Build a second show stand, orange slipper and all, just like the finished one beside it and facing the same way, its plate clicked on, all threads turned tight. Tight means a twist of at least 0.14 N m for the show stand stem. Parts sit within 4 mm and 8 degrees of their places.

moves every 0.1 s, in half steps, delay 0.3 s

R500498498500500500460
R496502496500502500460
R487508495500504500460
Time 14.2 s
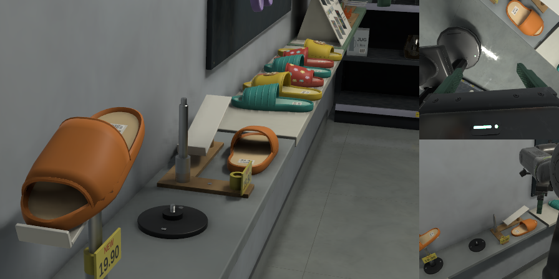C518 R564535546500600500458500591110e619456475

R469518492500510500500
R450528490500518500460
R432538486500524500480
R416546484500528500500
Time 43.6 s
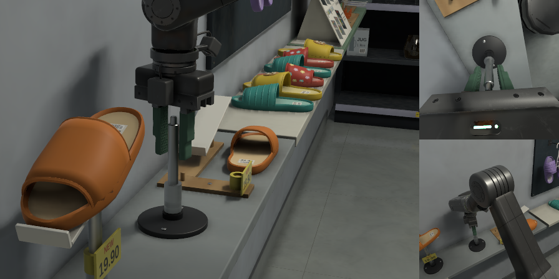C518 R488588499500600500590500455032e562479473

R504498500500384500500
R504498498500386500500
R502498498500386500500
R502498500500384500500
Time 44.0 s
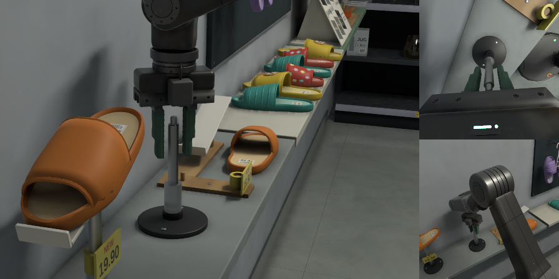C518 R488588499500600500591500541032e562479473

R502498500500384500500
R502498500502384500500
R502498498502384500500
R504498498500386500500
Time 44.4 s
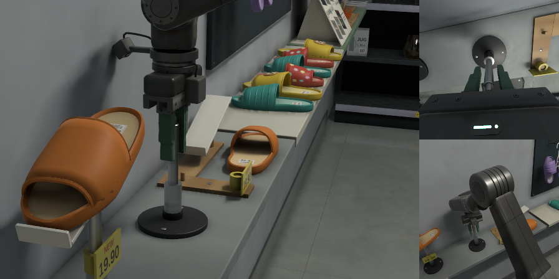C518 R488588499500600500526500597032e562479473

R504498500500386500500
R502498500500384500500
R502498500500384500500
R502498500500386500500
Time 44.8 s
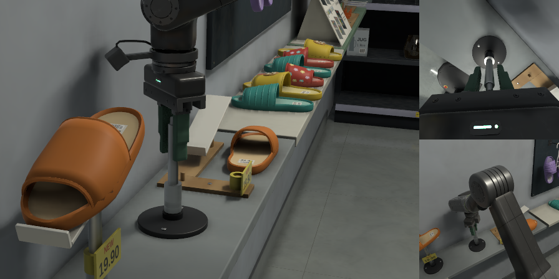C518 R488588499500600500442500581032e562479473

R504498500500390500500
R504498498500400500468
R502498498500440502500
hold
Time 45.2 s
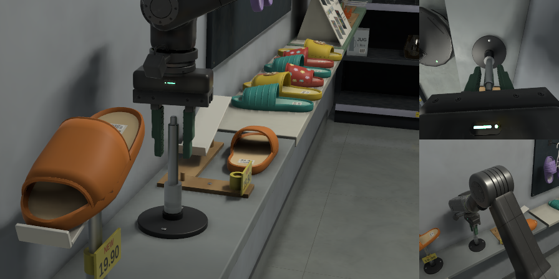C518 R488588499500600500400500506032e562480473

R502498500500498500500
hold
hold
R502498500500506500500
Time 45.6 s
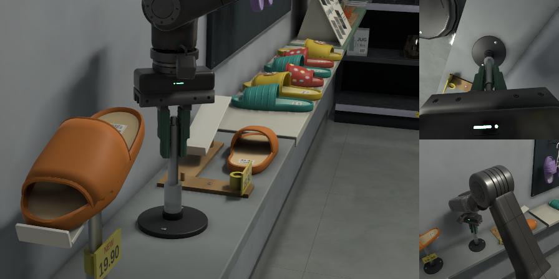C518 R488588499500600500405500470015e562479473

R502498500500540500500
R502498500500578500500
R502498500500600500500
R504498500500610500500
R504498500500614500500
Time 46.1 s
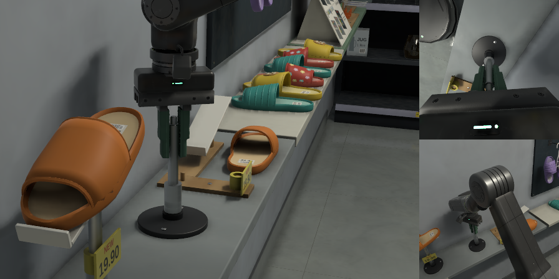C518 R488588499500600500403500475015e562479473

R504498500500616500500
R504498500500616500500
R504498500500614500500
R504498500500614500500
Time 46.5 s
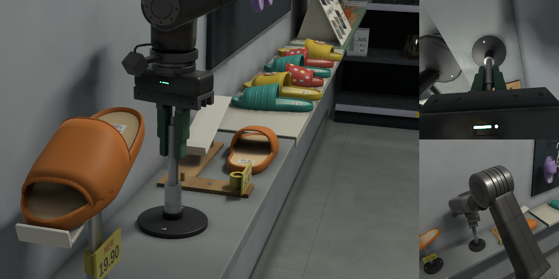C518 R488588499500600500420500560015e562479473

R504498500500616500500
R504498500500616500500
R504498500500616500500
R504498500500616500500
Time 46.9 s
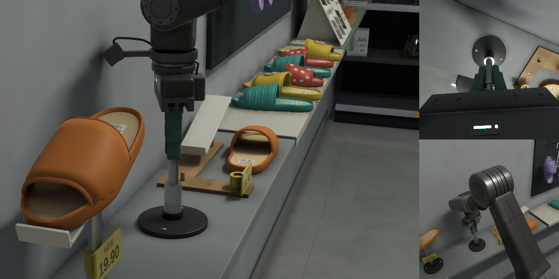C518 R488588499500600500496500600015e562480473

R504498500500616500500
R504498500500616500500
R504498498500616500500
R504498498500614500500
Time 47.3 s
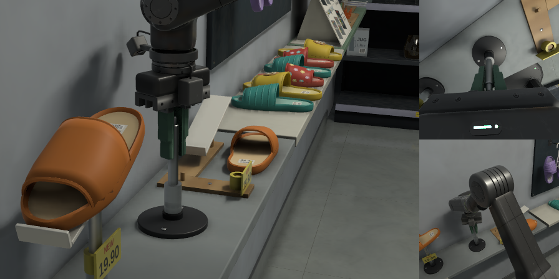C518 R488588499500600500575500566015e562480473

R502498498500614500500
R502498500500610500500
R502498500500598500500
R502498500500560500500
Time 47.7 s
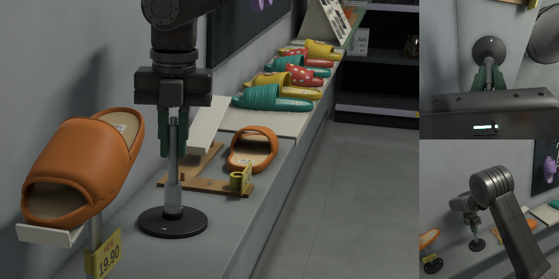C518 R488588499500600500599500483015e562479473

R502498498500520500500
R502498498500504500500
hold
hold
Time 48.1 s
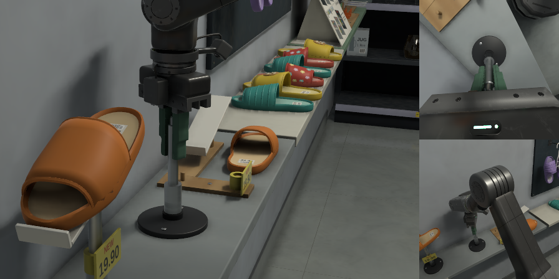C518 R488588499500600500566500425015e562480473

R502498500500500500517
hold
hold
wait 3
R504498498500492500500
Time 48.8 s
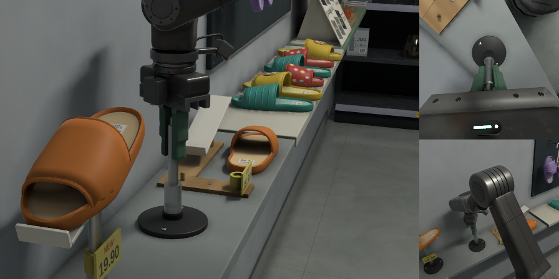C518 R488588499500600500564500423015e562480473

R504498498500460500500
R504498500500424500500
R502498500500402500500
R502498500500390500500
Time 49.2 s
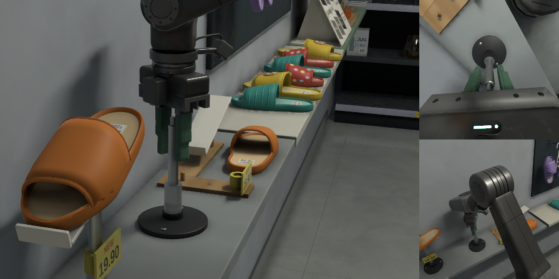C518 R488588499500600500566500425032e562480473

R502498498500384502500
R504498498500384502500
R504498500500386500500
R502498500500386500500
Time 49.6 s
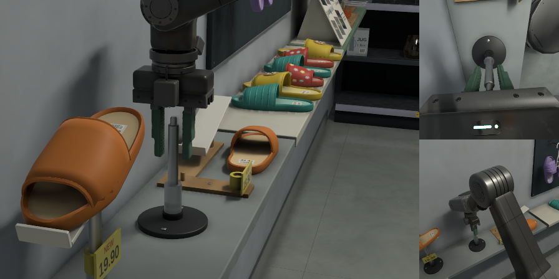C518 R488588499500600500599500486032e562480473

R502498500500384500500
R502498500502384500500
R502498500502384500500
R502498498500384500500
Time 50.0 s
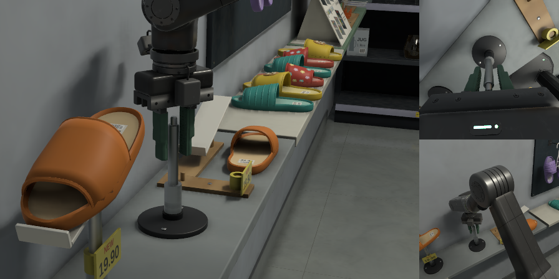C518 R488588499500600500573500568032e562480473

R504498500500386500500
R504498500500386500500
R502498500500384500500
R502498500500384500500
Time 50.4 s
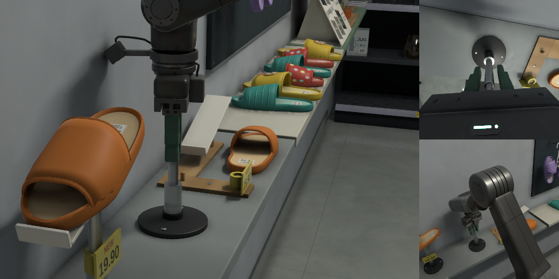C518 R488588499500600500493500600032e562480473

R502498500500384500500
R504498498500386500500
R502498498500390500500
R502498500500402502468
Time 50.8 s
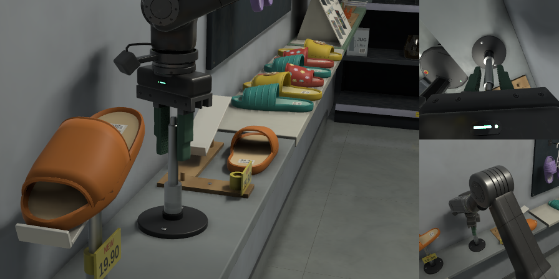C518 R488588499500600500418500557032e562480473

R502498500500440502500
R504496500500480500500
hold
hold
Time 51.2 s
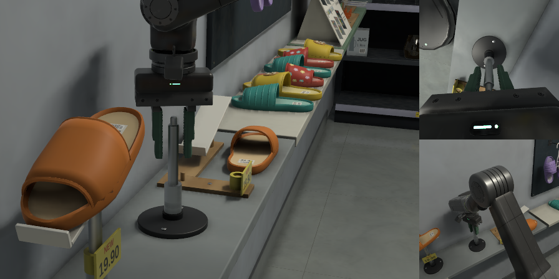C518 R488588499500600500402500478032e562480473

hold
R502498500500506500500
R502498500500540500500
R502498500500576500500
R502498500500600500500
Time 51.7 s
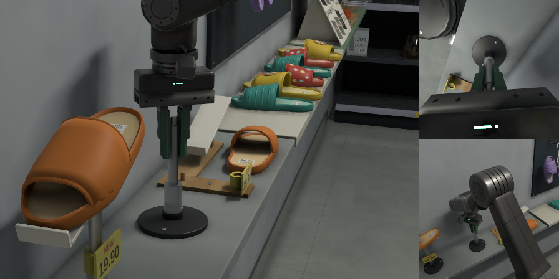C518 R488588499500600500405500470015e562479473

R502498500500610500500
R504498500500614500500
R502498500500616500500
R502498500500616500500
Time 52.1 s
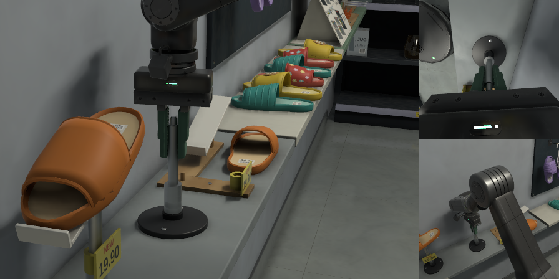C518 R488588499500600500402500520015e562480473

R502498500500616500500
R502498500500616500500
R502498500500614500500
R502498500500614500500
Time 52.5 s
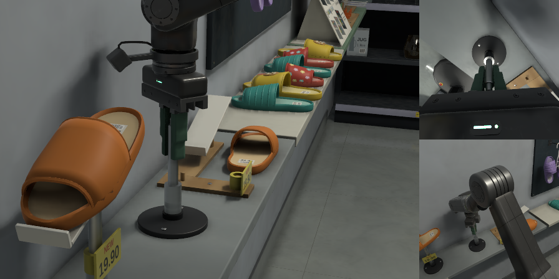C518 R488588499500600500453500589015e562480473

R502498500500616500500
R502498500500616500500
R502498500500616500500
R504498500500616500500
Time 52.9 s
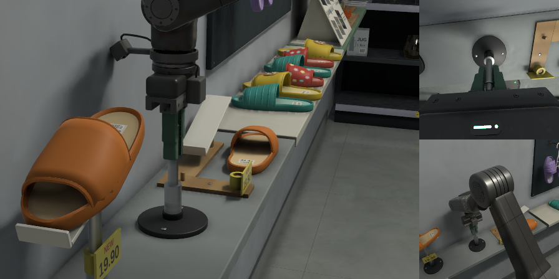C518 R488588499500600500529500596015e562480473

R504498500500616500500
R502498500500616500500
R502498500500614500500
R504498500500610500500
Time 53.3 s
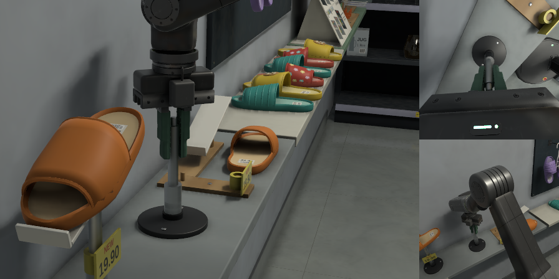C518 R488588499500600500593500537015e562480473

R504498500500598500500
R502498500500560500500
hold
R504498500500504500500
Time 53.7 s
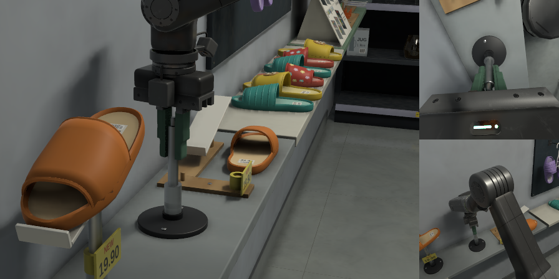C518 R488588499500600500583500443015e562480473

hold
hold
R502498500500500500517
hold
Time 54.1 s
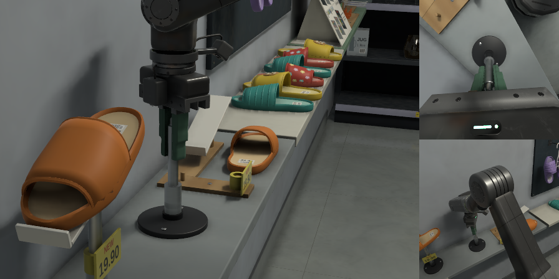C518 R488588499500600500565500424015e562480473

hold
hold
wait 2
R504498498500492500500
R504498498500460500500
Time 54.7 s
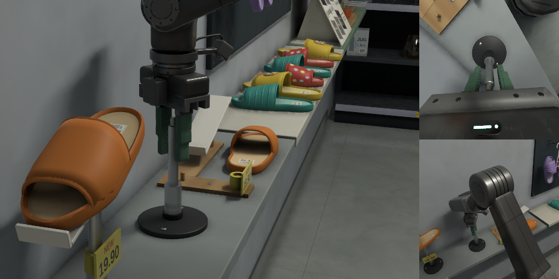C518 R488588499500600500564500423032e562480473

R502498500500424500500
R502498500500400500500
R502498500500390500500
R502498498500386500500
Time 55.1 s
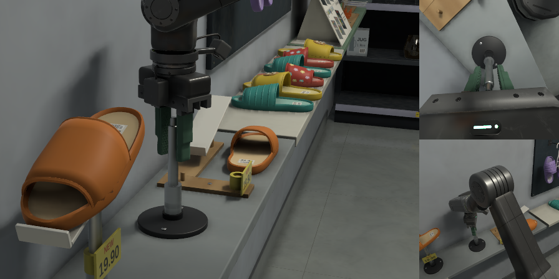C518 R488588499500600500569500428032e562480473

R502498498500384500500
R504498500500384500500
R504498500500384500500
R502498500500384500500
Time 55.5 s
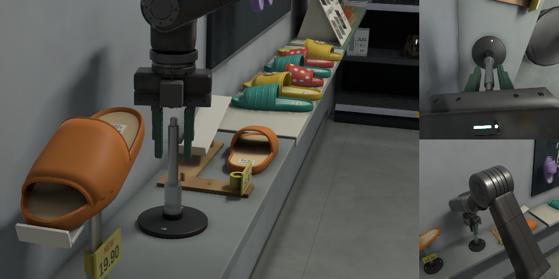C518 R488588499500600500600500508032e562480473

R502498500500386500500
R502498500500386500500
R504498500500384500500
R504498500500384500500
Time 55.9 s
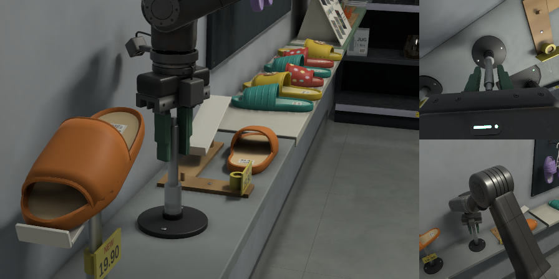C518 R488588499500600500556500583032e562480473

R502498498500384500500
R502498498500384500500
R502498500500386500500
R502498500500386500500
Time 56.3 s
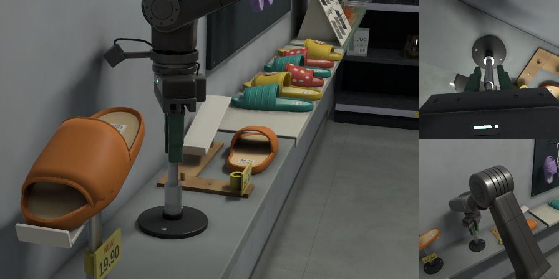C518 R489588499500600500471500596032e562480473

R502498500500386500500
R502498498500390500500
R504498500500400502468
R504498500500440502500
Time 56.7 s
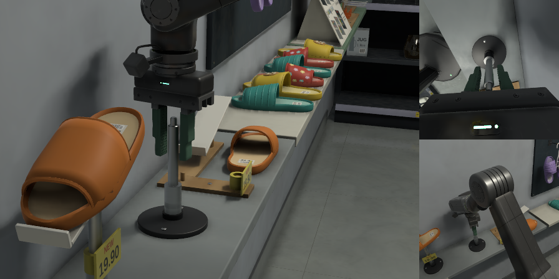C518 R488588499500600500407500538032e562480473

R502498500500480500500
hold
hold
hold
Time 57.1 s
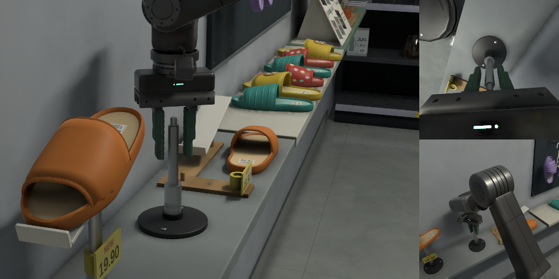C518 R489588499500600500404500471032e562479473

R504498498500508500500
R504498498500540500500
R504498498500576500500
R504498498500600500500
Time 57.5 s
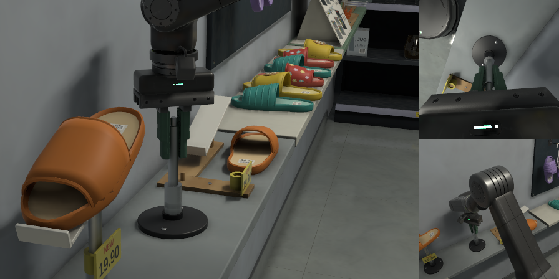C518 R488589499500600500405500469015e562480473

R502498500500610500500
R502498500500614500500
R502498498500616500500
R502498498500616500500
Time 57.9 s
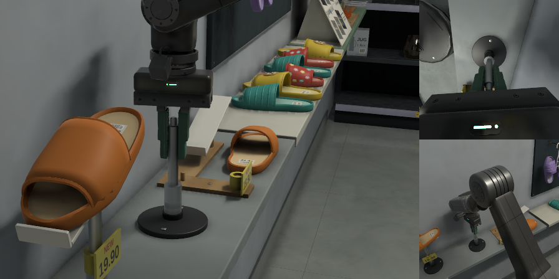C518 R488589499500600500402500520015e562480473

R502498500500616500500
R502498500500614500500
R502498500500614500500
R502498500500616500500
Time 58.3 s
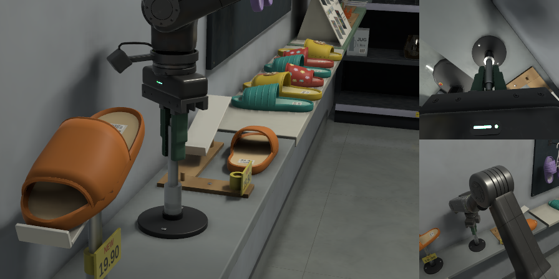C518 R488589499500600500453500588015e562480473

R502498500500616500500
R502498500500616500500
R502498500500614500500
R502498500500614500500
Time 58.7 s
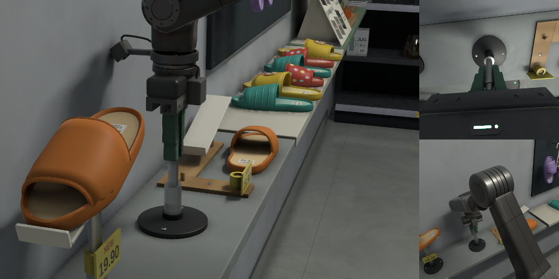C518 R488589499500600500539500592015e562480473

R502498500500616500500
R502498500500616500500
R502498500500614500500
R502498500500602500500
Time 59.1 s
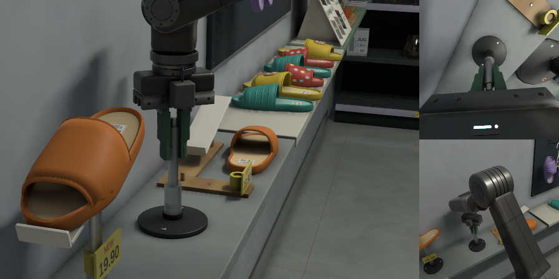C518 R488589499500600500596500528015e562480473

R504498500500584500500
R502498500500550500500
R502498500500520500500
R502500500500516500500
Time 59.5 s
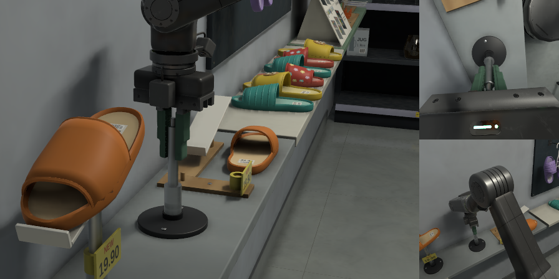C518 R488589499500600500585500448015e562480473

R502500500500522500500
R502500498500516500500
hold
hold
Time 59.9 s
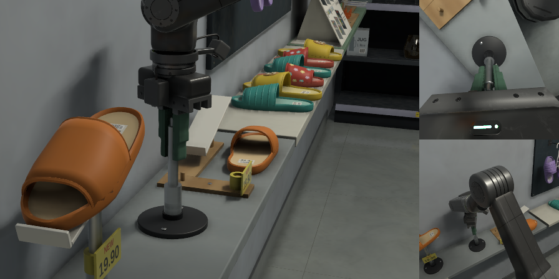C518 R488589499500600500570500428015e562480473

R502500498500500500525
hold
hold
hold
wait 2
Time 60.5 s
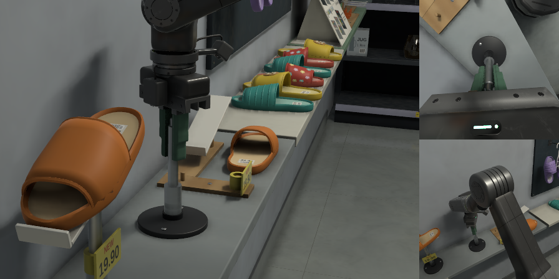C518 R488589499500600500565500424015e562480473

R504496500
hold
hold
hold
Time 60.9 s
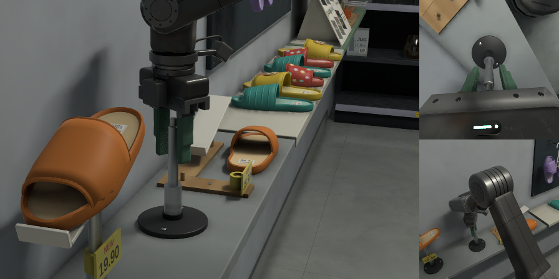C518 R488589499500600500565500424040e562480473

R509498505500494500500
R515498510500486500500
R525496521500472500500
R536496532500456500540
R547496541500440500540
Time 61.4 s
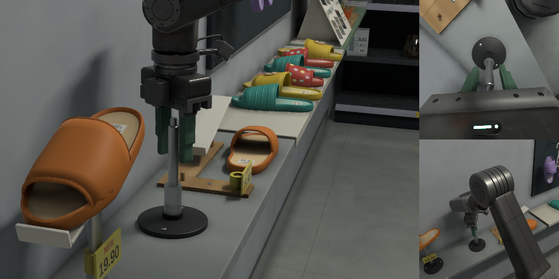C518 R489589500500600500567500426040e562480474

R552498546500426502540
R548502545500418500540
R541504540500412500540
R538508536500410500531
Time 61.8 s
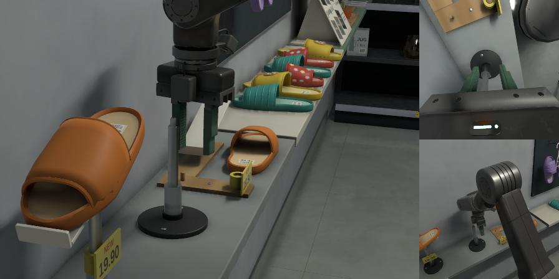C518 R498588508500600500590500457040e566477477

R538508536500412500500
R538506534502412500500
R538506536502412500500
R536508536500412500500
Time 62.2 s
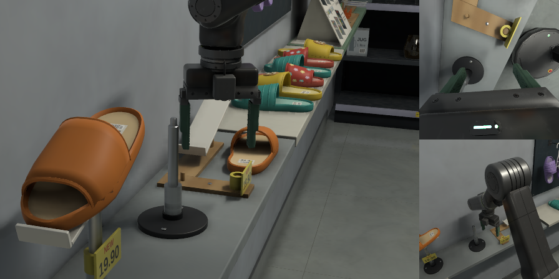C518 R507590517500600499597500523095e571474481

R536510536500416500500
R528514535500430500500
R520518534500446500500
R513518527502464500500
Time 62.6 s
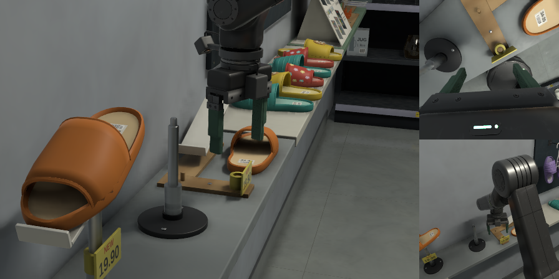C518 R515592525500600500562500579095e573473485

R510510515502480500500
R505504505
R502500502500498500500
hold
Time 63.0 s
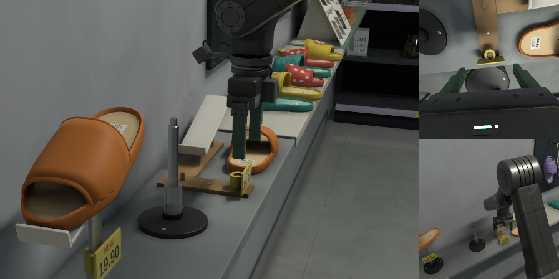C518 R519596532500600500529500596095e573475489

hold
R502512498
R502528498
R500540498
R500544498
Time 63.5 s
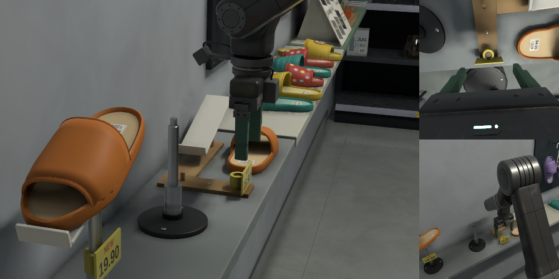C518 R519596532500600500527500596095e573475490

R502536498
R502520500
hold
R502500500
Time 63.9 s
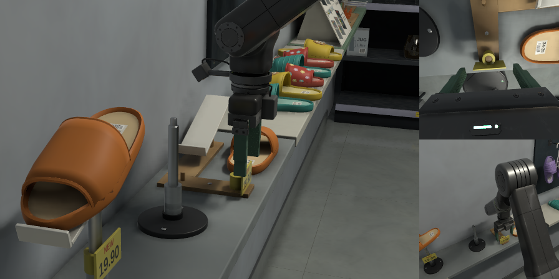C518 R519603532500600500527500596095e568479492

R502498500500500500460
R502498500500500500460
R502498498500500500460
R502498498500500500460
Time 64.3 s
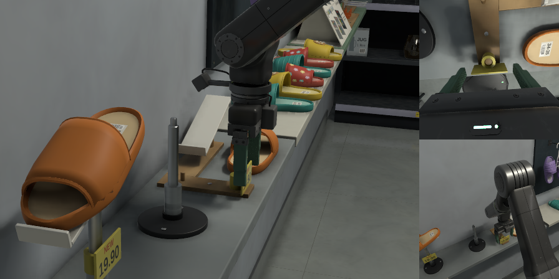C518 R519608532500600500527500596095e567480493

R502498500500500500490
R502498500500500500490
R502498498500500500490
hold
